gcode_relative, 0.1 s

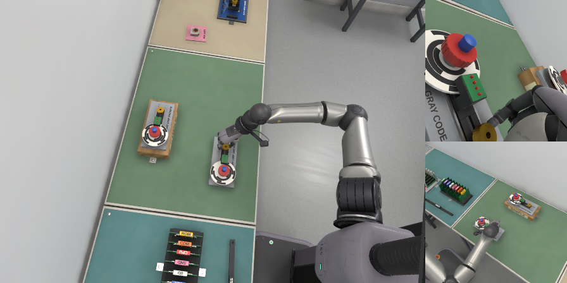R 431 -337 890, 0 0 -100, 88 47 0, 13, tips 14 21 104, 13 55 106, 6 38 53, -8 36 47. Base. Camera 475 132 1894, 1 -43 -90, -98 -20 9

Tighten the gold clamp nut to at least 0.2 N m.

G91 G1 X-0.2 Y0.1 Z-1.2 A0.1 B0.5 C10.5 S16.4
M100 (thumb) -0.8 -1.8 0.0
M100 (index) -0.8 1.8 0.1
